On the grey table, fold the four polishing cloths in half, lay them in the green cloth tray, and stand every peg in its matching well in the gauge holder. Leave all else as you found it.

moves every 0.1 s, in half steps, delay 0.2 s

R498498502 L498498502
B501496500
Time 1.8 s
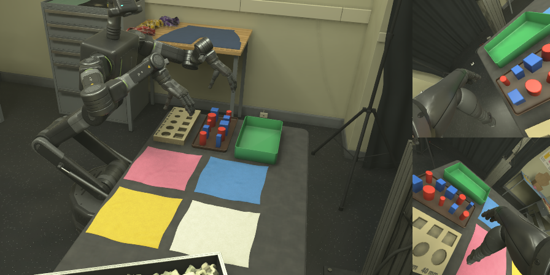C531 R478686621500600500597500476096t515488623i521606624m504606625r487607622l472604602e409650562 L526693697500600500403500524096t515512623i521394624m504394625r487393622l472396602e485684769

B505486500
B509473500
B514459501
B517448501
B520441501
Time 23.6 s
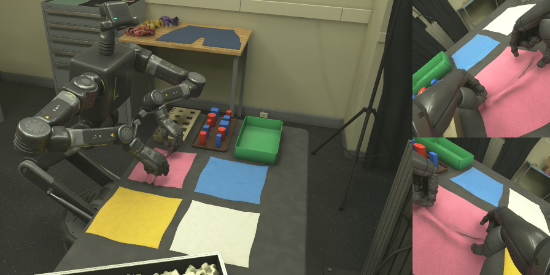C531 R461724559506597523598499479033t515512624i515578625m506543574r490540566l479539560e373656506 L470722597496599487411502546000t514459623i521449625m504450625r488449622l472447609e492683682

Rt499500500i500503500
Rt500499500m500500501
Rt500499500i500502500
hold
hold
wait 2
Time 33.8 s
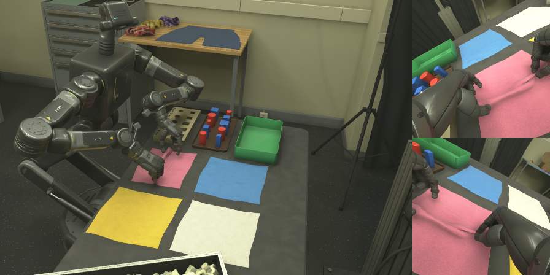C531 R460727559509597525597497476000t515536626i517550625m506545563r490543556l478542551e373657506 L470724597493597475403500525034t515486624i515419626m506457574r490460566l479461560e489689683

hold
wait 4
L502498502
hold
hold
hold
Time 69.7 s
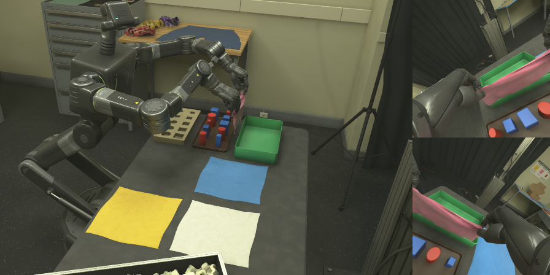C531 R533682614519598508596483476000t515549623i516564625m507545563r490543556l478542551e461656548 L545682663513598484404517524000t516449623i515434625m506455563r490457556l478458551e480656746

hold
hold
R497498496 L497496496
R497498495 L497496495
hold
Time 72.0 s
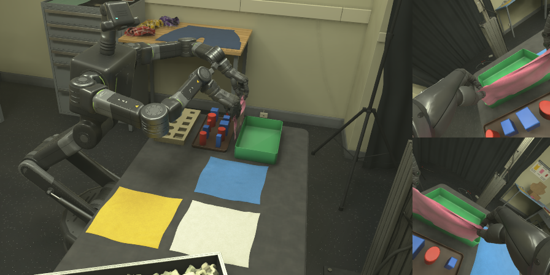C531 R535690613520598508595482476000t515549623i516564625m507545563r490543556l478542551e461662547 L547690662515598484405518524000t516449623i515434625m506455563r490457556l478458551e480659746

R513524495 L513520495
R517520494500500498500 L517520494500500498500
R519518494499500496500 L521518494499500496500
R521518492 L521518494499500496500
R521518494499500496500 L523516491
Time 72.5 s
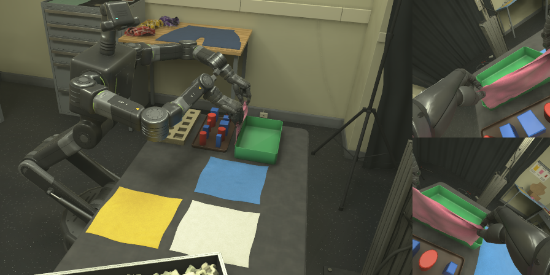C531 R539696612522597507595480476000t515549623i516564625m507545563r490543556l478542551e461665548 L551696661517597483405520524000t516449623i515434625m506455563r490457556l478458551e481662744

R523516491e504504507 L523516493499500496500
R523516493499500496500e504504507 L523516491
R523516491e502506508 L523518493
R523516491e502510510 L523516491500500498500
R523516491501500496500e504508509 L521516494499500496500
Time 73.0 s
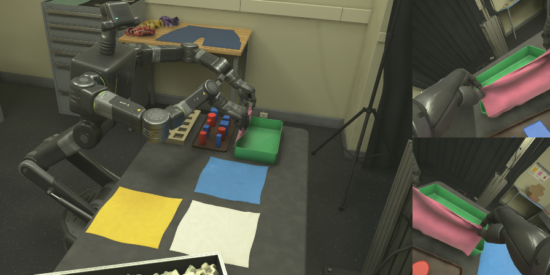C531 R545701610524597506595478477000t515549623i516564625m507545563r490543556l478542551e461667550 L557701659519597483406523524000t516449623i515434625m506455563r490457556l478458551e483665741

R521518494 L521516494
R521516494499500496500 L524514495499500496500
R523514493 L523514491
R523514493 L523514491499500496500
R523514491499502496500 L523514493
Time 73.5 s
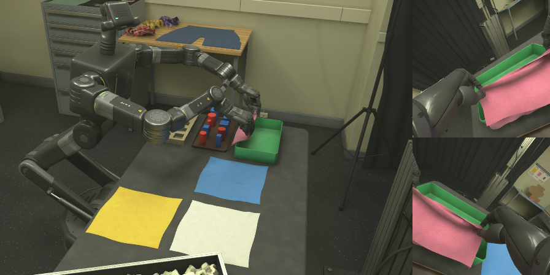C531 R551705609526596506594476477000t515549623i516564625m507545563r490543556l478542551e462669552 L563705658521596482406525524000t516449623i515434625m506455563r490457556l478458551e485667737

R523514491 L523514493
R523516491 L523514493499500496500e512502479
R523514493501500496500 L523514493
R523514493 L523514493499500496500
R521514494499500496500 L521514492
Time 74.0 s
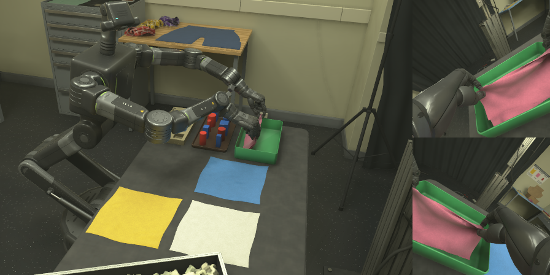C531 R558710607528596505594474476000t515549623i516564625m507545563r490543556l478542551e463671555 L570710656523596481407527524000t516449623i515434625m506455563r490457556l478458551e487669733

R523514493499500496500 L523514493499498496500
R523516491499500496500 L523514491499498494500
R523516491499500496500 L523516493
R521516494499500496500 L523516493499500496500
R521516494499500496500 L521514494
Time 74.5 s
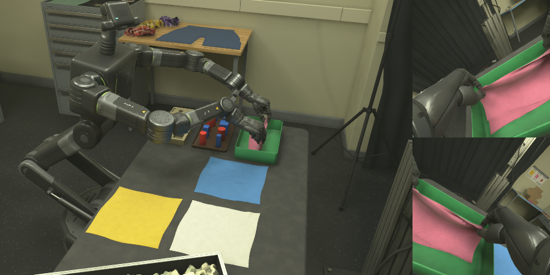C531 R565715605531595505593471476000t515549623i516564625m507545563r490543556l478542551e464673559 L577715654526595481407530523000t516449623i515434625m506455563r490457556l478458551e489672728

R519514492 L517514494
R515514493 L515514495502500498500
R513514493 L513514495
R511512496 L511512494
R510510498 L509512496
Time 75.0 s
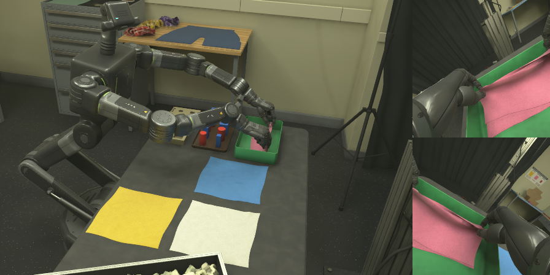C531 R570719604532594505592469477000t515549623i516564625m507545563r490543556l478542551e465675563 L582719653527594481408531523000t516449623i515434625m506455563r490457556l478458551e490674723

R505510497 L507510496
R505508497 L505508497
R504504497 L504504499
R502502498 L502502498
hold
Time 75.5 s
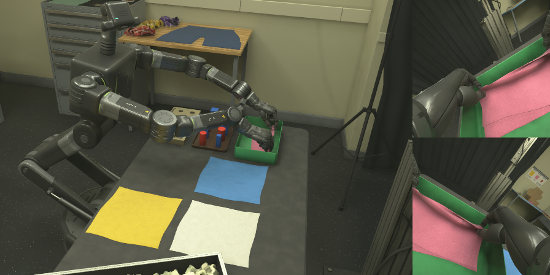C531 R573722603533594505592469477000t515549623i516564625m507545563r490543556l478542551e466676566 L584722652527594481408531523000t516449623i515434624m506455563r490457556l478458551e491675721

hold
R498498498
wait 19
R498494498 L498494498
R496492499 L496492499
R496488499 L494488499500500502500
R494488499500500502500e502488500 L494488501
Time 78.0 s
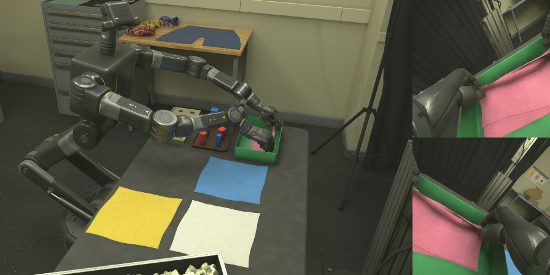C531 R573722603533594505592469477000t515549623i516564625m507545563r490543556l478542551e466676566 L585722652527594481408531523000t516449623i515434624m506455563r490457556l478458551e491675720

R494484499 L494484499
R492484500500500502500 L492484500500502502500
R490482500500500502500 L490480500
R490480500500500502500 L490480502501500504500
R488478500501500504500 L488478500
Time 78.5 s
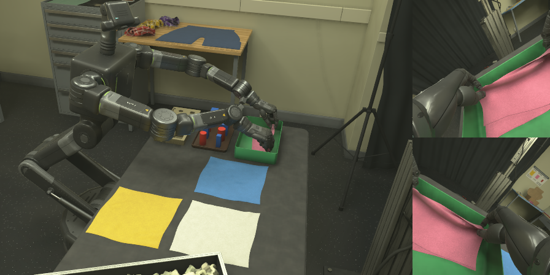C531 R572720603531595505593471476000t515549623i516564625m507545563r490543556l478542551e466674565 L584720652525595481407530524000t516449623i515434624m506455563r490457556l478458551e491673722

R486476501 L485476499501500504500
R484476499501500504500 L484474501501500504500
R482476502501500504500 L484474503501500504500
R480476502501500504500 L482476502501500504500
R480474502501500504500 L480476502501500504500e500482510
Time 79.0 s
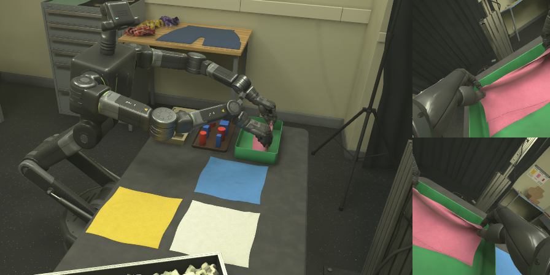C531 R568714604528596505594474476000t515549623i516564625m507545563r490543556l478542551e466671562 L580714653522596482406526524000t516449623i515434624m506455563r490457556l478458551e491670724

R480474500501500504500 L478474500501500504500
R478476502501500506500 L476476503501500506500
R474480503 L476478503
R474484503501500504500 L474482503501500504500
R472488504503500504500e497490486 L472488504501500504500
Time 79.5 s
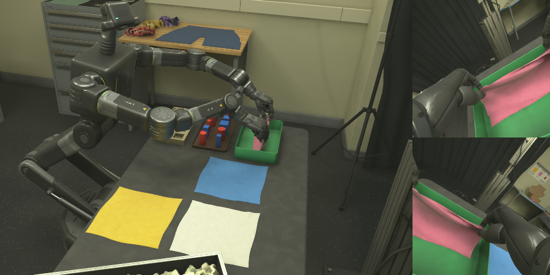C531 R563709605525597506594477476000t515549623i516564625m507545563r490543556l478542551e465669559 L575709654519597482406523524000t516449623i515434624m506455563r490457556l478458551e490667728

R470490504503500505500 L470492504501500506500
R466494505 L468494504
R464498505501498504500 L464496505501500504500
R467498507501498504500 L465496507503502504500
R470498504501500504500 L471496506
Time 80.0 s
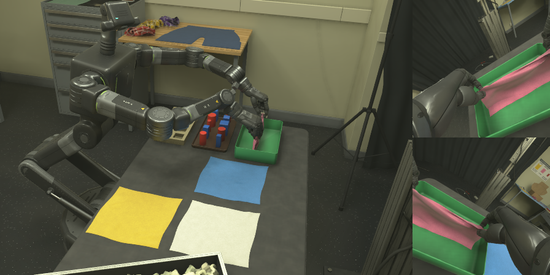C531 R557707606522597507595480476000t515549623i516564625m507545563r490543556l478542551e463668554 L569707655516597483405520524000t516450623i515434624m506455563r490457556l478458551e488666732

R480498502 L480498504500500502500
R490502500 L490502500
R502508498 L502510498
R509518496 L509516496
R515524495 L515524495
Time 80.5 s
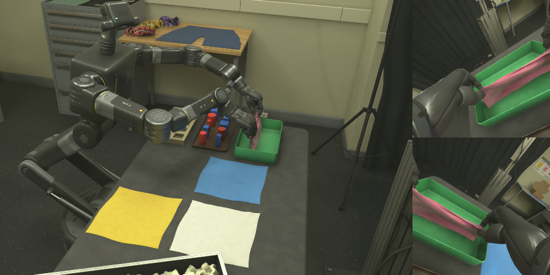C531 R552708607520598508595482476000t515549623i516564625m507545563r490543556l478542551e462669553 L564708656514598483405518524000t516450623i515434624m506455563r490457556l478458551e487666735

R517526494 L517524492
R517522494 L517522492
R517518492 L517518494
R517516494 L517516494
R517516494 L517516494e510502480
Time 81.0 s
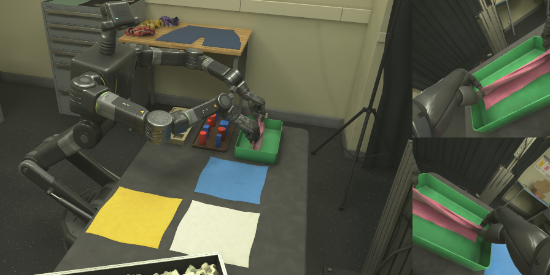C531 R557714606520598507596483476000t515549623i516564625m507545563r490543556l478542551e463672556 L569714655513598483405517524000t516450623i515434624m506455563r490457556l478458551e488669731

R517516494 L519516494
R519514492 L521512492
R519514494 L519512494
R519514494 L519512494
R519512494 L519512494
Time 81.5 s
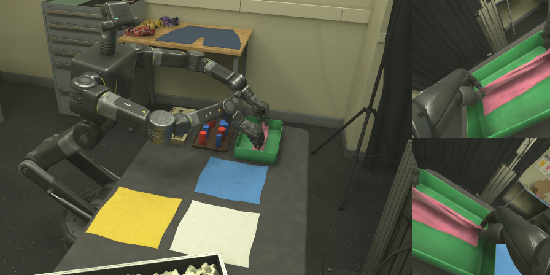C531 R562718605520598508596483476000t515549623i516564625m507545563r490543556l478542551e464673560 L574719654513598483405517524000t516450623i515434624m506455563r490457556l478458551e490670726

R517510494 L517512492
R517510492 L515510493
R513510495 L513508495
R511506496 L513506495
R509504496 L512506498
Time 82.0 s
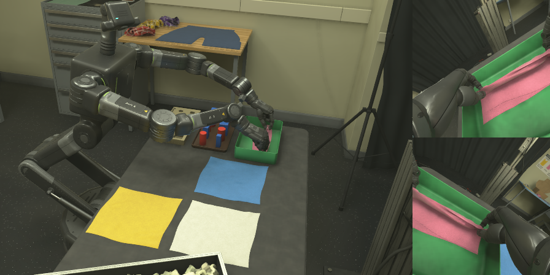C531 R567722604520598508596483476000t515549623i516564625m507545563r490543556l478542551e466674565 L579722653513598483405517524000t516450623i515434624m506455563r490457556l478458551e492672721

R509504496 L507504496
R507504496 L505502497
R505502495 L505502497
R502500498
R500498498 L500500498
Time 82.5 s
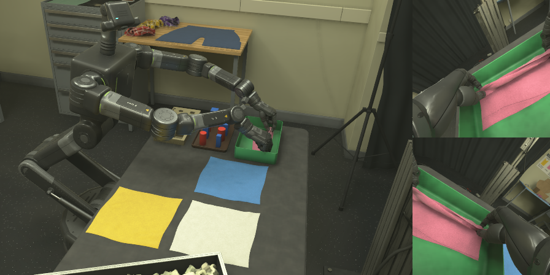C531 R570724603520598508596483476000t515549623i516564625m507545563r490543556l478542551e466675568 L582724652514598483405517524000t516450623i515434624m506455563r490457556l478458551e493673718

hold
Lt500493497i501510498
L498498498t500492497
Lt500491496i501511497
Li502511497
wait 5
R498494498 L498494498
R496490499 L498490498
R496484499e502488500 L496484499
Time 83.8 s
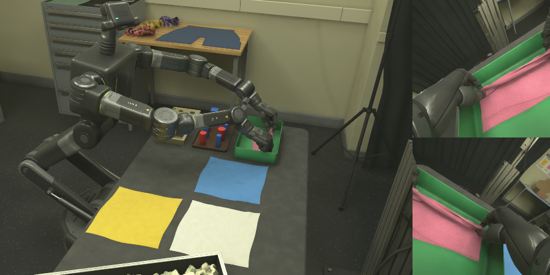C531 R570724603520598507595483476000t515549623i516564625m507545563r490543556l478542551e467675568 L582724652514598484405517524000t516450623i515435625m506455563r490457556l478458550e493673718

R494480499e502486498 L494480499
R492476502e501486496 L492476500t500492497i501509498
R490474502 L492474502t500497499i501505499
R490470500 L492468502t499498499i500503499m500500501l500500501
R490466500 L490464500r499500501
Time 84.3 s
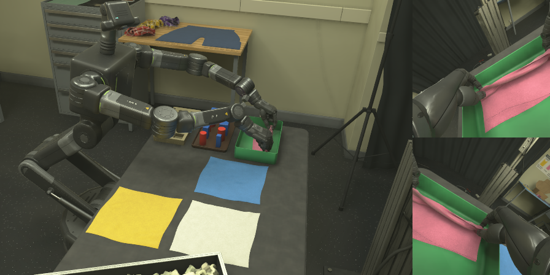C531 R569720603520598507595482476000t515549623i516564625m507545563r490543556l478542551e467672566 L581720652514598483405517524000t516451623i515435625m506455563r490457556l478458551e493671719

R488464500 L485462499m500500502l501501502
R486462503 L486464501r500500501
R484466501 L486464503
R484466501 L484464503502500502500r500500501
R484466501500500502500 L484466501e500480508
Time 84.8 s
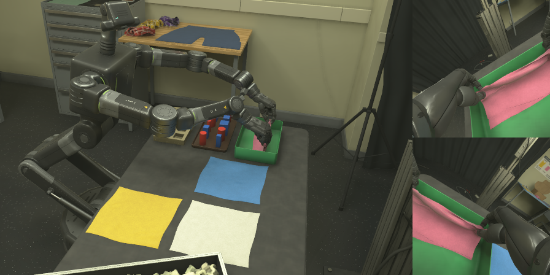C531 R566711604520598507595482476000t515549623i516564625m507545563r490543556l478542551e466669562 L578711653514598483405518524000t516451623i515434625m506455564r490457557l479459552e492667722

R482462504 L482464502e500478510
R480464504 L482464504
R480462502500500502500 L480462504500500502500
R480462502 L478460502
R478462502500500502500 L478462502500500502500
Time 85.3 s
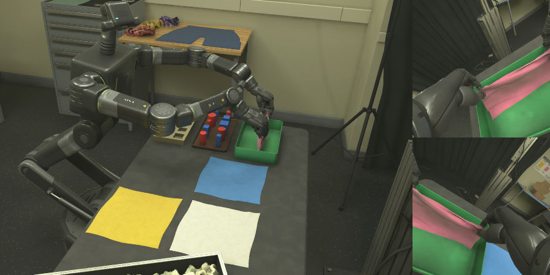C531 R563703605519598508596483476000t515549623i516564625m507545563r490543556l478542551e466665559 L575703653513598484404516524000t516451623i515434625m506455565r490457558l479459553e492663726

R475468505501500504500e498480490 L476466503501500504500
R475472505 L476472505
R475480505 L475480505501500504500
R473488506501500504500 L473488506
R472492504 L470492504
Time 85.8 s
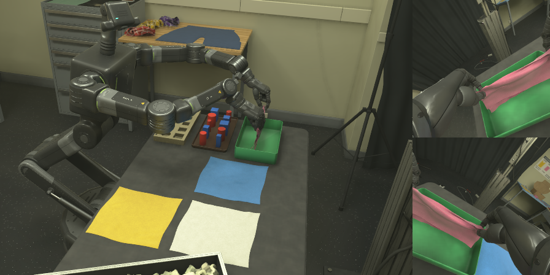C531 R557696606517598508596485476000t515549623i516564625m507545563r490543556l478542551e465661556 L569696655510598485404514524000t516451623i515434625m506455565r490457558l479459553e490660729

R468496504 L469496506500500502500
R467498507502500502500 L467498507501500504500
R467500507503500504500 L467500507
R469502506 L469500506
R471504506 L470502504500500502500
